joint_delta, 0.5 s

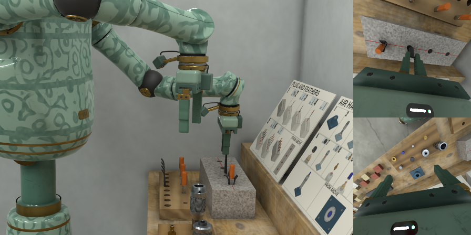R joints 96 29 -104 92 -114 94 -146, 471 -131 344, 0 0 -100, 0 100 0, 110. L joints 36 26 -30 75 77 -128 82, 482 320 179, -5 13 -99, -31 94 14, 12. Torso joints 558. Base. Camera 722 -1196 548, -25 95 -17, 96 26 3

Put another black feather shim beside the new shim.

L503486491478476526482488 B500500500
